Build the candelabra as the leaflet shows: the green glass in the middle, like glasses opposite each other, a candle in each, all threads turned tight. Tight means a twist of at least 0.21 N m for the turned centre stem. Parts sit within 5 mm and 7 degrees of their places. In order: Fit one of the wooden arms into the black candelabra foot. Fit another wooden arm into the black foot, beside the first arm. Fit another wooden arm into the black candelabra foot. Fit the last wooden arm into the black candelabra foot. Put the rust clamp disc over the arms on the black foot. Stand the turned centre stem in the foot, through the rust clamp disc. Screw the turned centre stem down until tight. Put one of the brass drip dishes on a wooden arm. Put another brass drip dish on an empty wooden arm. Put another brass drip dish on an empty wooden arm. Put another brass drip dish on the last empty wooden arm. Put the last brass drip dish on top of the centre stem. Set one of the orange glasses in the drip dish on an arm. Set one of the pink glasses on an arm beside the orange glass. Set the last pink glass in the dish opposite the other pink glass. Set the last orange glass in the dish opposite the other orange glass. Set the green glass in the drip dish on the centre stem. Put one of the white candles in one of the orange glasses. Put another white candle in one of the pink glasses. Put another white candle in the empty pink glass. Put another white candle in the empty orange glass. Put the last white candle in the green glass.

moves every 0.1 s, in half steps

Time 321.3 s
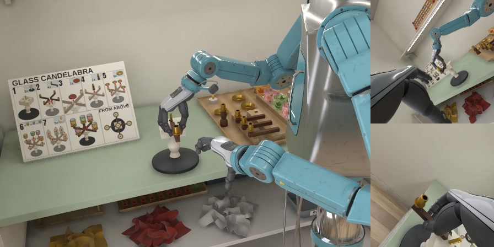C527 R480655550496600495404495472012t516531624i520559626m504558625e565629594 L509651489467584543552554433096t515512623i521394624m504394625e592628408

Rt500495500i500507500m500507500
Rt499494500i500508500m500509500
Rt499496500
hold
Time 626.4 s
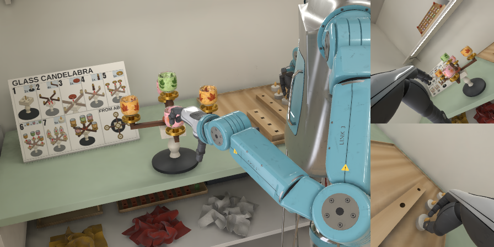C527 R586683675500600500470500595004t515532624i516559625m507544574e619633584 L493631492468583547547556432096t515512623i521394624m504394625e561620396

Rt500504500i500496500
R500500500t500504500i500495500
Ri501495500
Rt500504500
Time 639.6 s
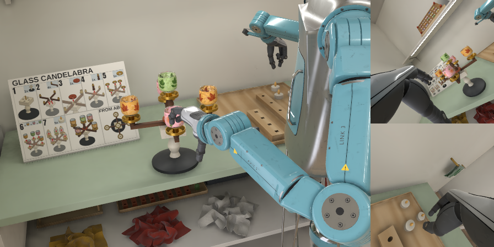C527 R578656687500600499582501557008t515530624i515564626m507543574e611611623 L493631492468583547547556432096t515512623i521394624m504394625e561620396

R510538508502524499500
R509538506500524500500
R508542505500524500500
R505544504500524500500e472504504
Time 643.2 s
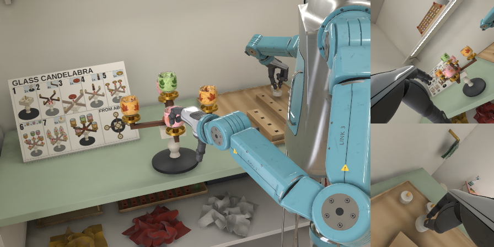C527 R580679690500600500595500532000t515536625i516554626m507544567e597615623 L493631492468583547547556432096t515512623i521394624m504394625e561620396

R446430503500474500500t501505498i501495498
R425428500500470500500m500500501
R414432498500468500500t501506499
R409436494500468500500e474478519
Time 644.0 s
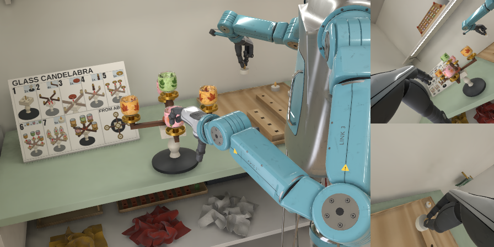C527 R542650686501600500569499573000t515536625i516555626m507544568e588608628 L493631492468583546547556432096t515512623i521394624m504394625e561620396

R405446470498468501500
R408448466498468501500
R409450460501468502500
R412454454501466502500
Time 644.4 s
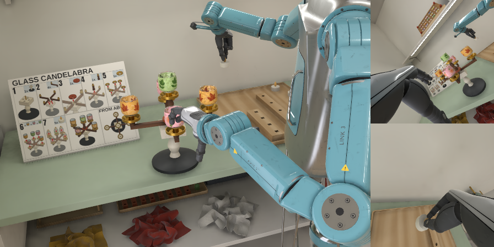C527 R525640679500600500552500585000t515536625i516555626m507544568e577606628 L493631492468583546547556432096t515512623i521394624m504394625e561620396

R413454448498466501500
R414456443498468501500
R417458439500468500500e451486490
R421462431500468500500
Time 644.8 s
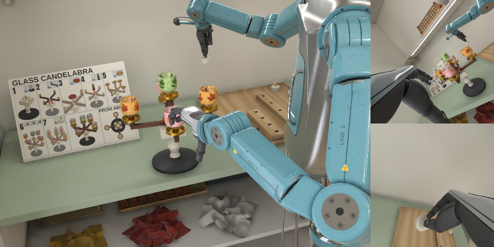C527 R504629665500600500526499597000t515536625i516555626m507544568e567603626 L493631492468583546547556432096t515512623i521394624m504394625e561620396

R427462428498468501500
R428464423498468501500
R432466418500468500500e461480491
R437470414500466500500e469466503
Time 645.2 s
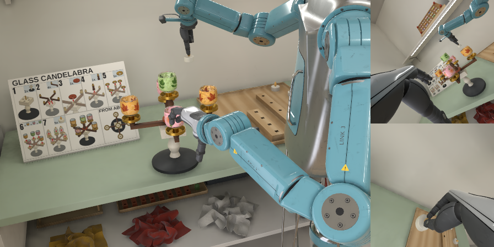C527 R490622650500600500505500600000t515536625i516555626m507544568e557601623 L493631492468583546547556432096t515512623i521394624m504394625e561620396

R442474411498468501500e469466500
R447476408498468501500e468472494
R451480403498468501500e466478488
R457484397498468501500e466484484
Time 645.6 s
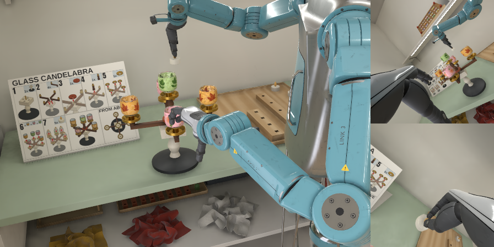C527 R477617627500600500478500597000t515536625i516555626m507544568e550595622 L493631492468583547547556432096t515512623i521394624m504394625e561620396

R463488396500468500500e466488479
R468494397500468500500e466496472
R474500403498470501500e472504470
R485510427498480501500
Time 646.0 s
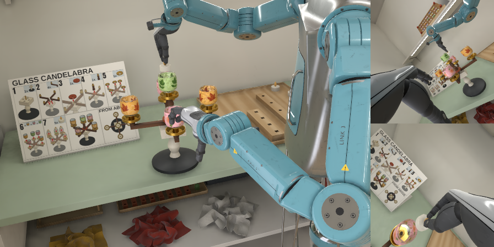C527 R471616605500600501456499590000t515536625i516555626m507544568e542593616 L493631492468583547547556432096t515512623i521394624m504394625e561620396

R495516454499490498500
R498512478
hold
R500502500498500501500
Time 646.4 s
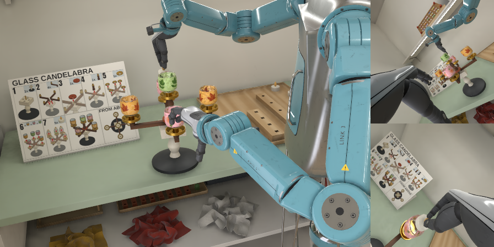C527 R470618601501600500454500589000t515536625i516555626m507544568e541595614 L493631492468583547547556432096t515512623i521394624m504394625e561620396

hold
hold
hold
hold
R498512501
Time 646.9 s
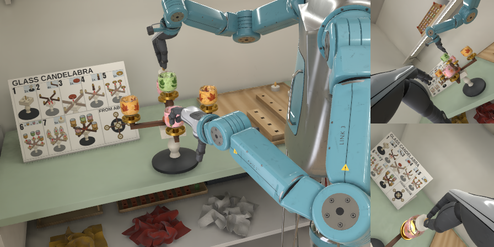C527 R470618601500600500454500589000t515536625i516555626m507544568e541595614 L493631492468583547547556432096t515512623i521394624m504394625e561620396

R498526501
R500542500
R499550498
R500546500501500502500
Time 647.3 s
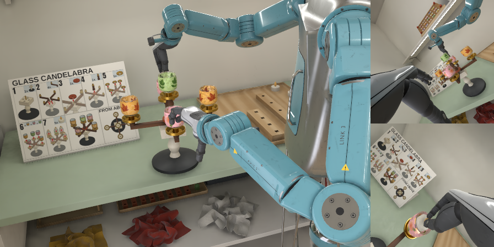C527 R470627601500600500454500589000t515536625i516555626m507544568e543599613 L493631492468583547547556432096t515512623i521394624m504394625e561620396

R500538500
R500528500
R500516500
R500508500
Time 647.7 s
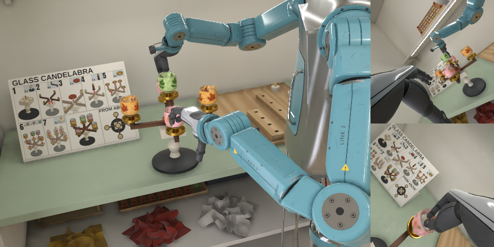C527 R470633601500600500454500589000t515536625i516555626m507544568e545602613 L493631492468583547547556432096t515512623i521394624m504394625e561620396

hold
hold
hold
R500496500t501503499i500497499
R500490500t500501500i500499500
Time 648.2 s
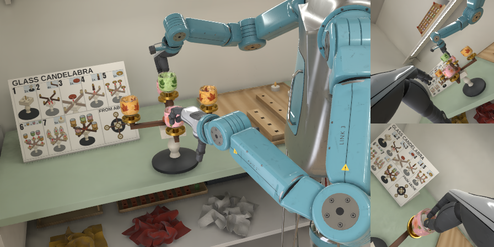C527 R470632601500600500454500589000t515535625i516555626m507544568e545602613 L493631492468583547547556432096t515512623i521394624m504394625e561620396

R500478500t500499500i500501500
R500464500t500498500i500501500
R500448500t500498500i500502500e484474505
R501434502t500497500i499505500m500500501e483466506
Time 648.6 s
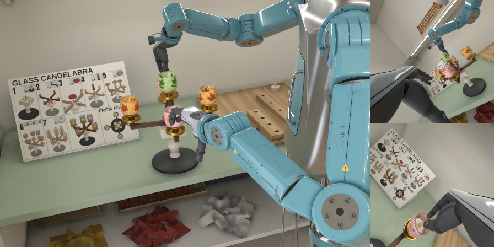C527 R470623601499600500454500589002t515533625i516557626m507544568e543598614 L493631492468583547547556432096t515512623i521394624m504394625e561620396

R510424508t500494499i499508499m500500502e490446522
R522420519t500496499m500499503e504420545
R546442540t500498500m500499504e533432560
R565468554499500498500e560454566
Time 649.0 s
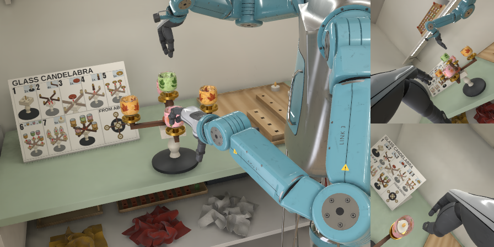C527 R475610606499600501454499589009t515529624i515564625m507543571e545585622 L493631492468583547547556432096t515512623i521394624m504394625e561619396

R570482560m499500502e575454566
R567488557m499501502e576456557
R550492542e558472537
R533494526i500499500
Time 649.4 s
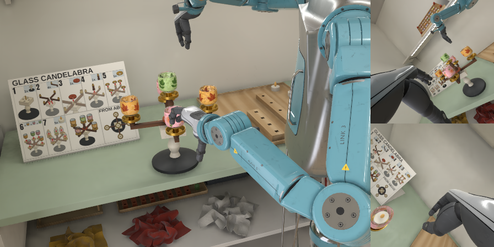C527 R490607618500600500454500589010t515529625i515565625m506543574e560577634 L493631492468583547547556432096t515512623i521394624m504394625e561620396

R516498514i500499500
hold
hold
hold
hold
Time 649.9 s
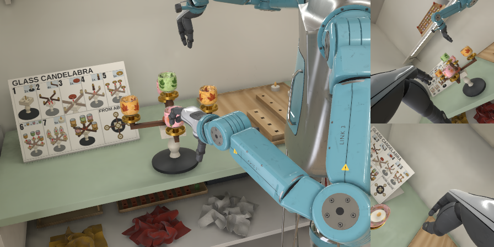C527 R491607619500600500454500589009t515529625i515564625m506544574e562576635 L493631492468583547547556432096t515512623i521394624m504394625e561620396

R497500499499498498500
R495500496497496499500
R494502494496494500500e498512497
R490504492496492500500e497520495
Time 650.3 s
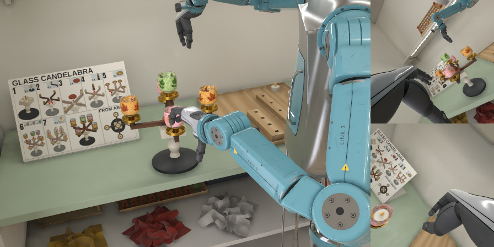C527 R490607618500600498451502587009t515529625i515564625m506544574e562577635 L493631492468583547547556432096t515512623i521394624m504394625e561620396

R487504491493490500500e497520495
R487506491491488501500e500522496
R487508491489486502500e501528494
R486508492488484503500e502534492
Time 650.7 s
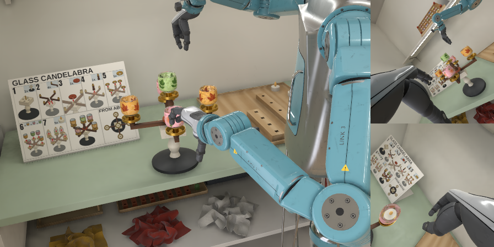C527 R487608616500600492444507582009t515529625i515564625m506544574e562583634 L493631492468583547547556432096t515512623i521394624m504394625e561620396

R486510497485482502500e504536491
R487514501485482502500e508540490
R490516506486484504500e511544488
R494518513485486507500e516548488
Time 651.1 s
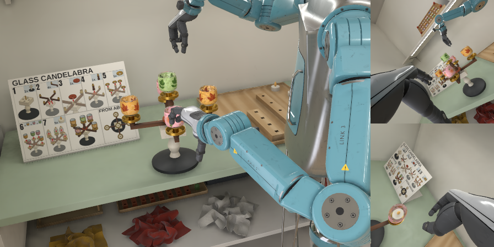C527 R484611616499598479432515572009t515529625i515564625m506544574e563591631 L493631492468583547547556432096t515512623i521394624m504394625e561620396

R499522524484486508500e523550488
R505528535486488508500e529552486
R512532545488492510500e534552483
R521538556489496509500e539550483
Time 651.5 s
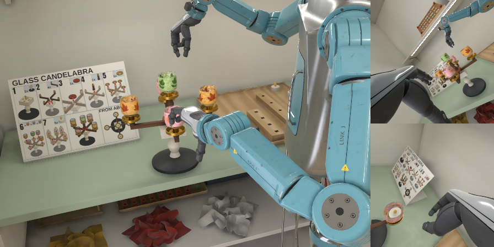C527 R485616622496595470426517565009t515529625i515564625m506544574e569602628 L493631492468583547547556432096t515512623i521394624m504394625e561620396

R533544567491498508500e546550483
R546550577494500509500e552548481
R560554588495504508500e558544480
R575556593499508506500e564538479
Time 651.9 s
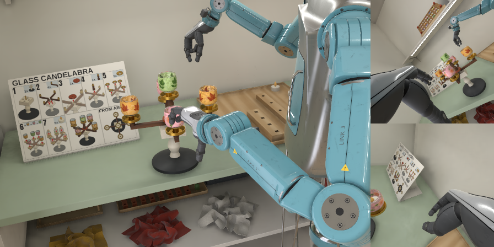C527 R497628641489593464426516565009t515529625i515564625m506544574e580613624 L493631492468583547547556432096t515512623i521394624m504394625e561620396

R589558597503512505500e568534476
R605558599507514503500e571530477
R618556598509514499500e572522479
R631550595511516495500e573516478
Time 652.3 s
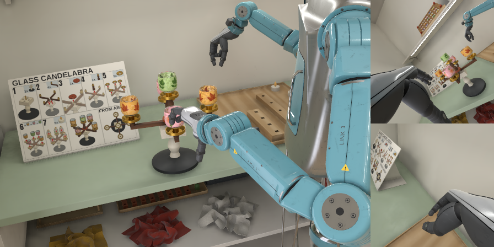C527 R521641663484594469432512572009t515529625i515564625m506544574e596619619 L493631492468583547547556432096t515512623i521394624m504394625e561620396

R642542591515516493500e572510476
R646534583516516492500
R648528575517516489500
R647518566516516488500
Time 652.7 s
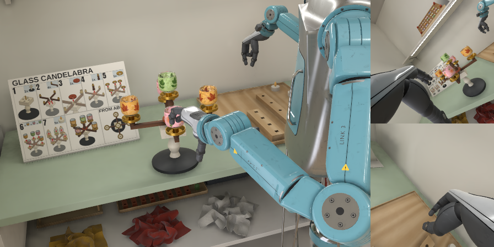C527 R553648680487598482442507581009t515529625i515564625m506544574e611620614 L493631492468583547547556432096t515512623i521394624m504394625e561619396

R641508556516514488500
R632502545516512488500
R620496538516512488500
R606494530511510488500
